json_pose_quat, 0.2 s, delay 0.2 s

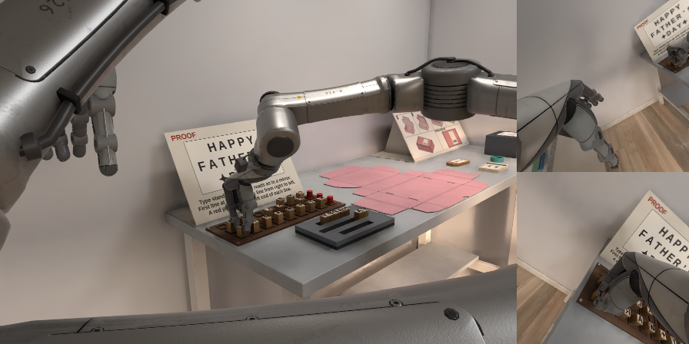R 783 -30 34, 0 1 -100, 100 -6 0, 5, tips 16 34 135, 17 64 136, 7 47 80, -11 43 71. L 585 336 280, 0 0 -100, -100 0 0, 104, tips 9 10 133, 25 -112 135, 6 -113 135, -11 -113 131. Base. Camera 142 495 364, 72 -65 -25, -68 -73 -5
{"right": {"position": [0.783, -0.030, 0.034], "rotation": [0.002, -0.727, -0.686, -0.002], "gripper": 0.005, "thumb": [0.016, 0.034, 0.135], "index": [0.017, 0.064, 0.136], "middle": [0.007, 0.047, 0.080], "ring": [-0.011, 0.043, 0.071]}, "left": {"position": [0.585, 0.336, 0.280], "rotation": [0.002, 0.707, -0.707, 0.000], "gripper": 0.104, "thumb": [0.009, 0.010, 0.133], "index": [0.025, -0.112, 0.135], "middle": [0.006, -0.113, 0.135], "ring": [-0.011, -0.113, 0.131]}, "base": [0.000, 0.000, 0.000]}

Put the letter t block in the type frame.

{"right": {"position": [0.784, -0.030, 0.041], "gripper": 0.000, "thumb": [0.018, 0.057, 0.126], "index": [0.020, 0.042, 0.126], "middle": [0.007, 0.047, 0.076], "ring": [-0.011, 0.043, 0.068]}}
